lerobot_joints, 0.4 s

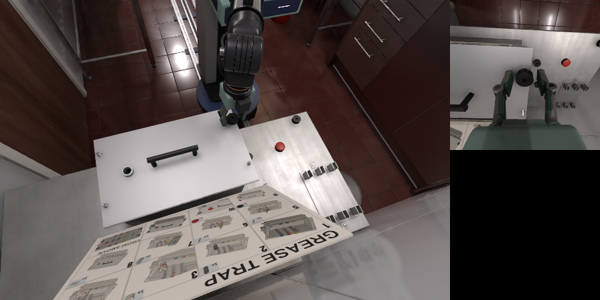R joints 24 98 79 79 0 -98 151, 609 -251 211, 0 0 -100, -8 100 0, 46. Torso joints 590. Camera 932 -418 767, -38 19 -91, 32 95 6
{"j1.pos": 24.2, "j2.pos": 97.7, "j3.pos": 79.4, "j4.pos": 78.9, "j5.pos": 0.1, "j6.pos": -97.7, "j7.pos": 151.1, "grip.pos": 48, "t1.pos": 589.6}

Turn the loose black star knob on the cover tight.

{"j1.pos": 24.1, "j2.pos": 97.6, "j3.pos": 79.3, "j4.pos": 78.8, "j5.pos": -0.3, "j6.pos": -97.5, "j7.pos": 97.5, "grip.pos": 48, "t1.pos": 589.5}
